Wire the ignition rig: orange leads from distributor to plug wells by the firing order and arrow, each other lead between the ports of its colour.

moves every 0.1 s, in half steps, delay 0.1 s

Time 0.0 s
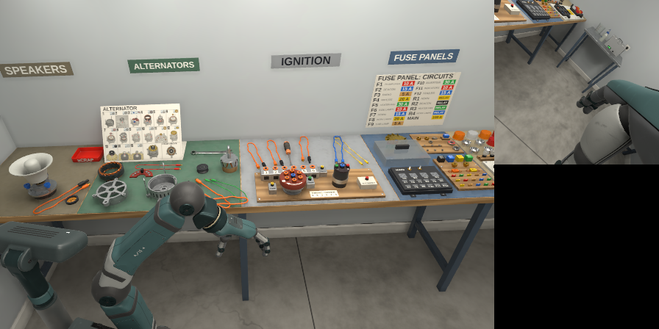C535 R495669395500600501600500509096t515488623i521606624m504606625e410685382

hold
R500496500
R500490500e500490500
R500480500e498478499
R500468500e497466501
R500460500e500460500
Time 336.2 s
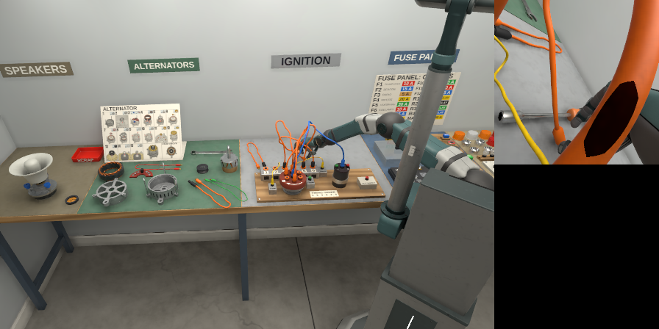C535 R573745617496597522443480580013t515527625i515567625m507543574e630649520

R497518501
hold
hold
R500498500
hold
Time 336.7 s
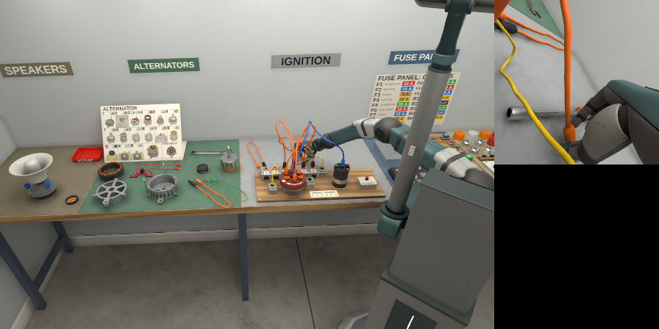C535 R572749617496597522443480580013t515527625i515567625m507543574e629654521

R500500500t500506500i500495500
hold
Rt500506500
Rt500506500i500495500
Rt500505500i500495500
Rt500501500i500499500
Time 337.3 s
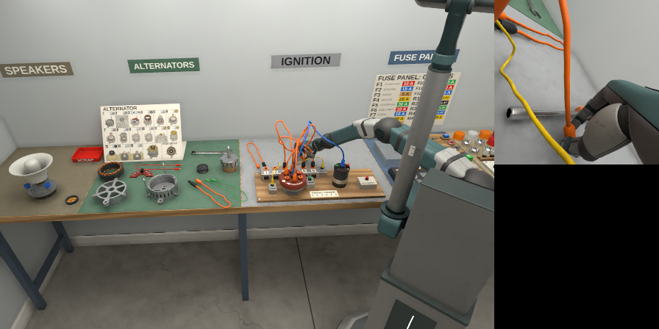C535 R572749617496597522443480580005t515533625i515562626m507543574e629654521

Rt501513495i502488495m500500499
Rt503525489i505476489m500500497
Rt504533484i506469484
Rm500500497
Rm500500497
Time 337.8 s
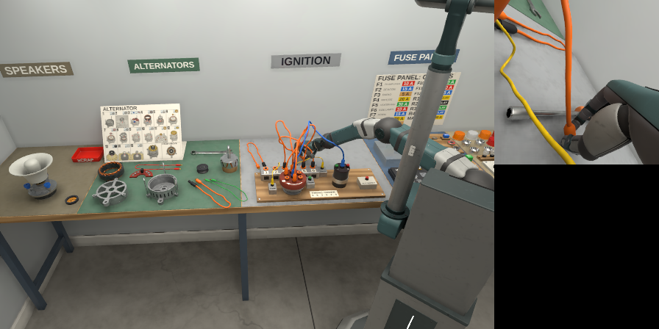C535 R572749617496597522443480580001t515535624i516560625m507543572e629654521

Rm500500497
Rm500500497
hold
Rm500500497
R502496501
R513476506498502499500
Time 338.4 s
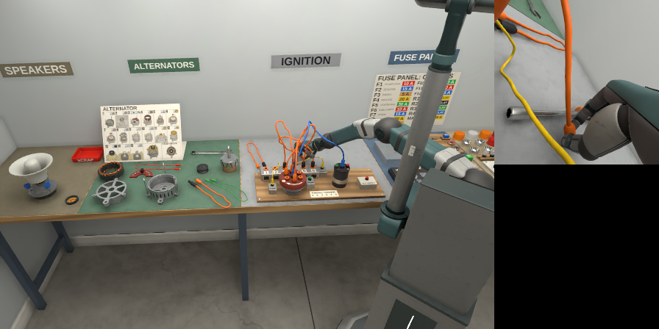C535 R572749617496597522443480580001t515536624i516560625m507543567e629654521

R523454511m500500497
R530444512497504496500
R534440512
R543432507498502495500m500501499
R554424499498502495500
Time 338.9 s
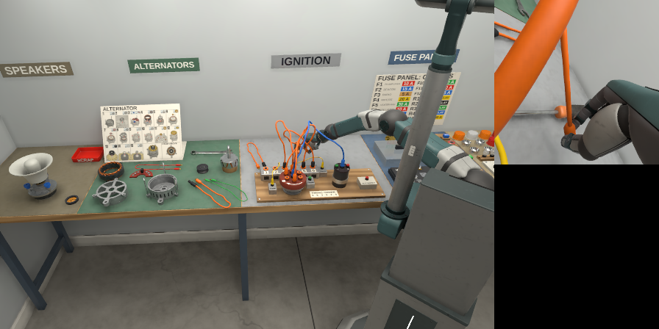C535 R578737620499598521445482582001t515536624i516560625m507543563e632644521

R562416492498504495500
R564414482500504496500
R565420462
R561428443499504497500
R554438426500504500500
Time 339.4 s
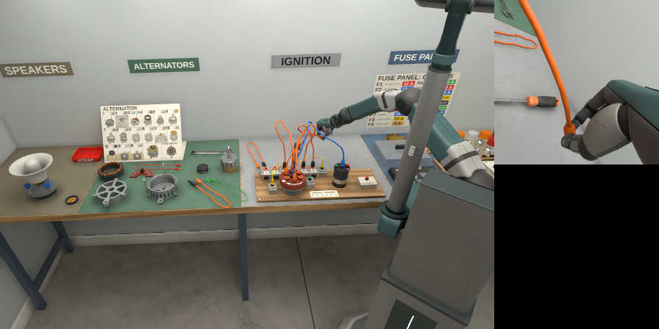C535 R594715616503598521447484583001t515536624i516560625m507544563e641620515

R548446414499504502500
R546450409498504504500
R543452407498504504500
R540456404499506506500
R534462401498508508500
